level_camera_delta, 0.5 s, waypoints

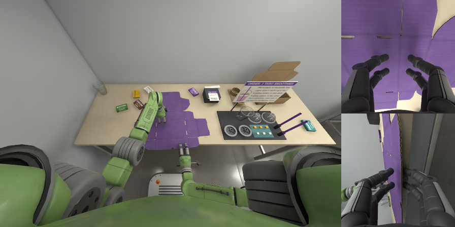R 82 774 234, -5 31 95, 1 95 -31, 17, tips 18 -16 147, 18 16 147, -18 17 147, -18 -16 146. L -57 740 435, 12 99 7, -6 -7 100, 40, tips 18 28 147, 18 -28 146, -18 -28 146, -18 28 146. Base. Head 0 57. Camera 780, 0 84 54, 100 0 0

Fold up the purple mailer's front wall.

R502501502501499500496t500503500i500495500m500496500r500504501 L500500500500500500499i500500500m500500500r500501499 B500500500
